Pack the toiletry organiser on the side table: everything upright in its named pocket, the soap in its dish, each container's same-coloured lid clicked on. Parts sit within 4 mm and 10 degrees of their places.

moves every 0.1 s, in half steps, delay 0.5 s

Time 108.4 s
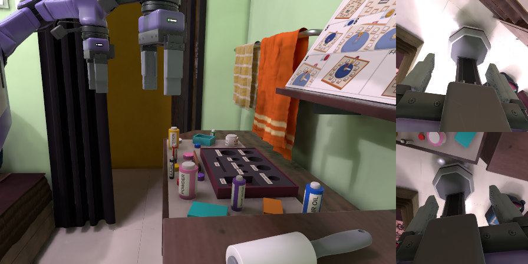C515 R483512369500600500553500415094e477454286 L432519426500600500553500415094e366461477

hold
B502500495
B507500483
B514500467
R505502498 B520499451
L507502499 B526499439
B529498431
B530498429
B529498430
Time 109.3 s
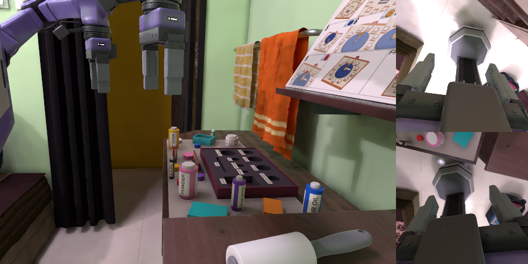C515 R484512368500600500551500414094e476454285 L434519425500600500551500414094e369461478

B527498437
B523499446
B518499459
B511500475
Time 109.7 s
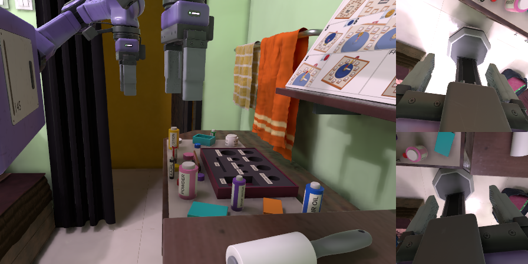C515 R494512355500600500536500407094e472454274 L454519420500600500536500407094e398461482

hold
R496498505 L495498502
hold
hold
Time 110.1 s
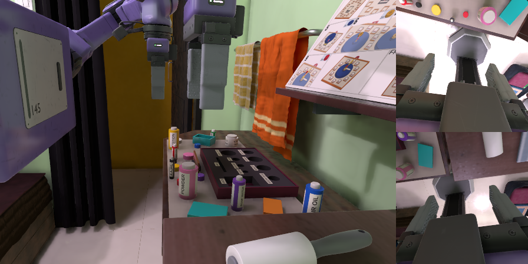C515 R503513338500600500518500402094e466454262 L476519409500600500518500402094e432461481

hold
hold
hold
hold
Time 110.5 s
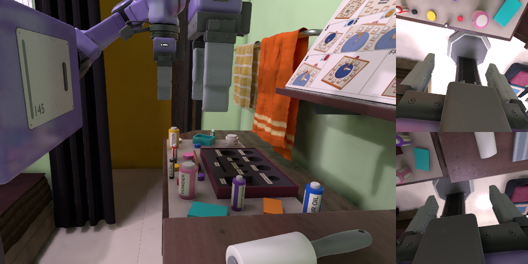C515 R504512334500600500514500401094e464454260 L480519406500600500514500401094e441461480

L501488498500498500500
L506480496501494498500
L515486491502486496500
L524504486501476494477
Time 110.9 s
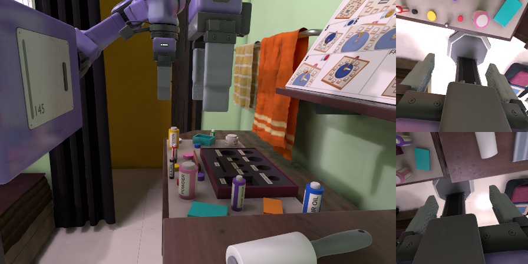C515 R504513334500600500514500401094e464454261 L480519406500600500514500401094e440461480

L534532482502468490500
L539554480503460488467
L545570478503456488500
L545580476503454488500
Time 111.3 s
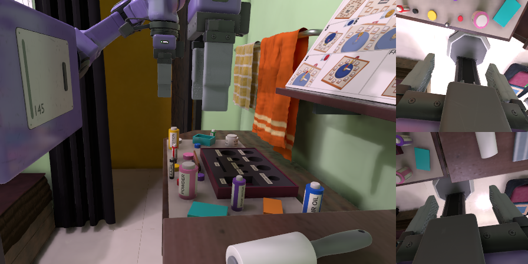C515 R504513334500600500514500401094e464454261 L481517406500600500516500401094e440460480

L545590476505454489500
L544598476508456488500
L540608478507460490500
L534612482505466489500
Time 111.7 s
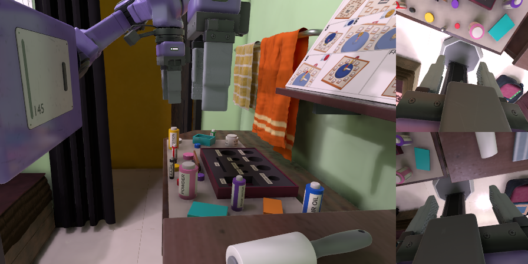C515 R504512334500600500514500401094e464454261 L486523403505600503534500406059e444459477

L523600488503476493500
L511576494
L503544499501494498500
L500520500
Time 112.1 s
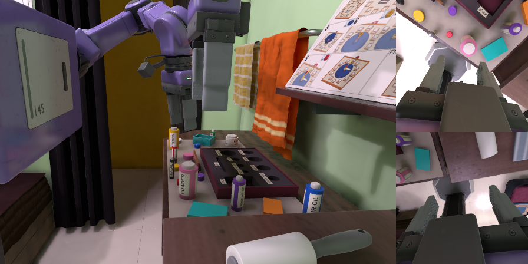C515 R504512334500600500514500401094e464454261 L493536400510599507556501417059e454461470

hold
hold
hold
L502508501
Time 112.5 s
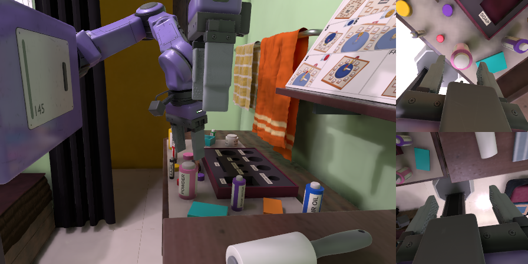C515 R504513334500600500514500401094e464454261 L498554397512598512569501427059e464466463

L502520501498500499500
L502542501
L500558500
L500554500
L500536500
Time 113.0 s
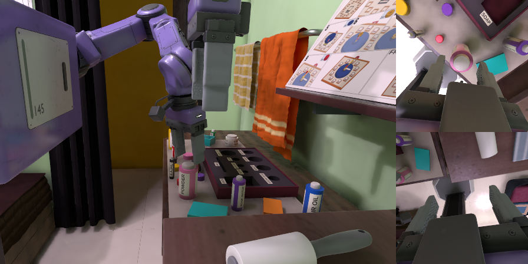C515 R504513334500600500514500401094e464454261 L498555397512598512569500428059e465467463

hold
hold
hold
L500500500500500500483
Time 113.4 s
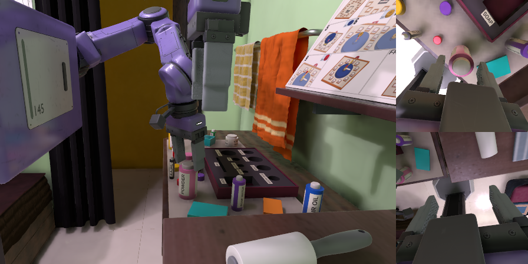C515 R504512334500600500514500401094e464454261 L498560397513599512569500428059e467470462

hold
hold
hold
L500498500500500500494
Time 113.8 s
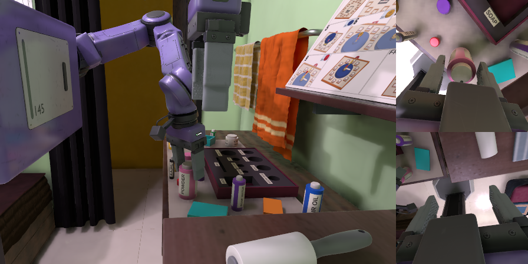C515 R504513334500600500514500401094e464454261 L498566397513598512569500428059e468472461

L501482503
L508464508
L524444524
L546436544
L568442568
L584452583
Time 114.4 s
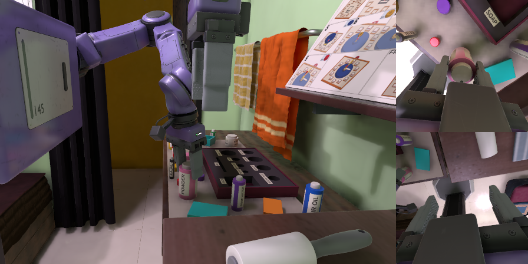C515 R504513334500600500514500401094e464454261 L498566397513599512569500428046e468472461

L595464592
L598472596
L599480597
L599484597
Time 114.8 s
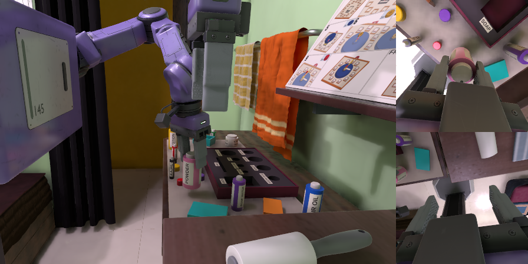C515 R504513334500600500514500401094e464454261 L502558401513599511569499428046e464469464

L599488597
L599490597
L599498598
L598504596
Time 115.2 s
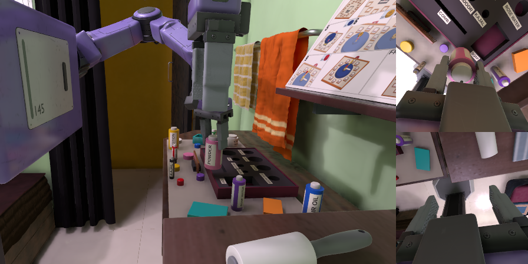C515 R504513334500600500514500401094e464454261 L517551415512599511569500428046e460468470

L590520588
L579532574
L555544553
L533546530
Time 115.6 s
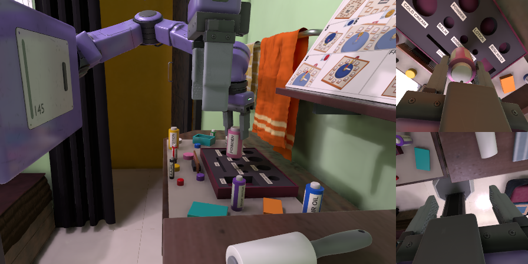C515 R504513334500600500514500401094e464454260 L534549432512599511569500428046e460471471

L513534510
L504518502
hold
hold
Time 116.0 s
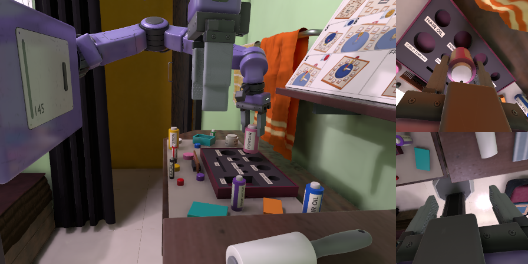C515 R504513334500600500514500401094e464454261 L549551448512599511569500428046e466476468

hold
hold
L501504498
L501506498
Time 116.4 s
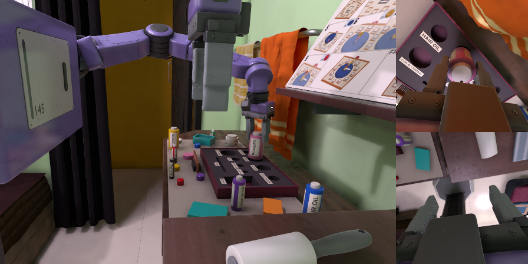C515 R504513334500600500514500401094e464454261 L553557452513599512569500428046e468481467

L501510498
L498510499
L498512499
L498512499
L500512500
L500510500
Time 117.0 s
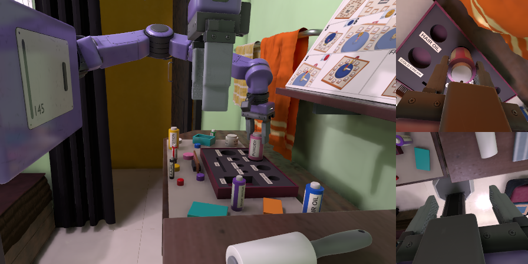C515 R504513334500600500514500401094e464454261 L553558451513599512569500428046e468481467

L500510500
L500510500
L500512500
L500512500
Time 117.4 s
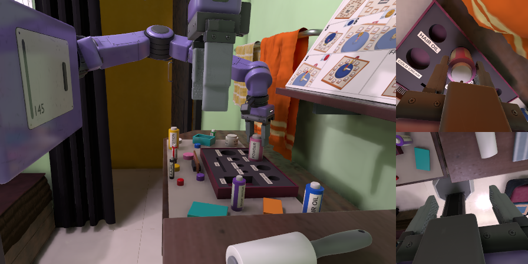C515 R504513334500600500514500401094e464454261 L553560451513599512569500428046e469482467

L498512499
L498510499
hold
hold
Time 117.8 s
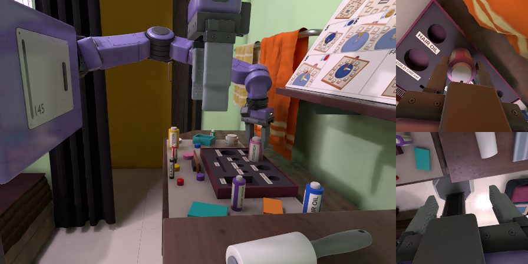C515 R504513334500600500514500401094e464454261 L553562451513599512569500428046e469483466

L500502500
hold
hold
L500502500500500500510
